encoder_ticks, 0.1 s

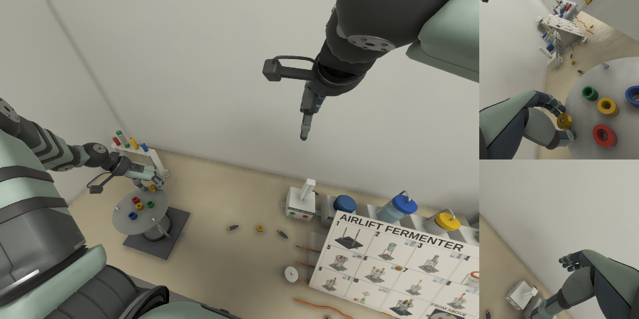R joints 158 8 68 88 74 -31 -12, 457 -22 512, 0 0 -100, 100 0 0, 81, tips 13 -10 103, 18 89 104, 3 90 105, -11 90 102. L joints 148 37 -44 103 -44 -40 -91, 377 421 195, 0 0 -100, -47 88 0, 33, tips 12 -17 104, 20 -62 105, 5 -63 105, -8 -34 55. Torso joints 744. Base. Camera 130 25 717, 66 19 -73, 28 -96 0
3847,2139,2824,3049,2892,1691,1916,81,13,-10,103,18,89,104,3,90,105,-11,90,102,3732,2469,1547,3214,1545,1599,1016,33,12,-17,104,20,-62,105,5,-63,105,-8,-34,55,744,0,0,2048

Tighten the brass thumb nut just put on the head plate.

3847,2139,2824,3048,2892,1691,1915,81,13,-10,103,18,89,104,3,90,105,-11,90,102,3822,2449,1504,3357,1632,1823,1168,33,12,-16,105,20,-62,105,5,-63,105,-8,-33,55,744,0,0,2048
